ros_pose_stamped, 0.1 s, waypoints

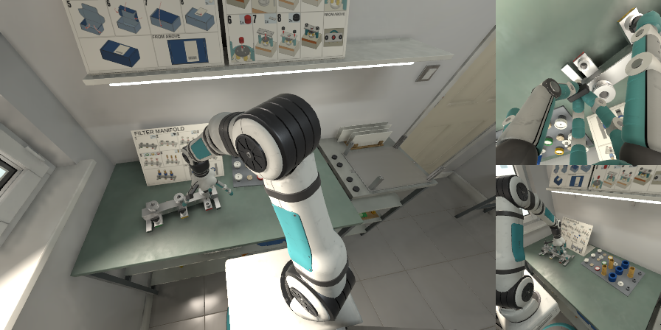R 471 272 137, 0 0 -100, 100 9 0, 9, tips 0 -12 147, 102 -33 139, 8 10 147, -7 10 147, -98 -32 140. Base. Camera 19 175 817, 65 -12 -75, -18 -98 0
pose: {position: {x: 0.4708, y: 0.2721, z: 0.1366}, orientation: {x: 0.674, y: 0.738, z: 0.000, w: 0.000}}
gripper: {position: 0.0086}
thumb: {thumb_x: 0.0000, thumb_y: -0.0124, thumb_z: 0.1469}
index: {index_x: 0.1019, index_y: -0.0332, index_z: 0.1385}
middle: {middle_x: 0.0079, middle_y: 0.0099, middle_z: 0.1471}
ring: {ring_x: -0.0068, ring_y: 0.0096, ring_z: 0.1473}
little: {little_x: -0.0980, little_y: -0.0319, little_z: 0.1403}
base: {forward: 0.0000, left: 0.0000, turn_left: 0.000}

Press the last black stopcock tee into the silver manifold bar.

pose: {position: {x: 0.4643, y: 0.2893, z: 0.1356}, orientation: {x: 0.640, y: 0.768, z: 0.003, w: -0.002}}
gripper: {position: 0.0000}
thumb: {thumb_x: 0.0000, thumb_y: -0.0065, thumb_z: 0.1441}
index: {index_x: 0.1040, index_y: -0.0339, index_z: 0.1375}
middle: {middle_x: 0.0059, middle_y: 0.0062, middle_z: 0.1447}
ring: {ring_x: -0.0040, ring_y: 0.0055, ring_z: 0.1444}
little: {little_x: -0.0983, little_y: -0.0319, little_z: 0.1401}
base: {forward: 0.0000, left: -0.0003, turn_left: 0.000}
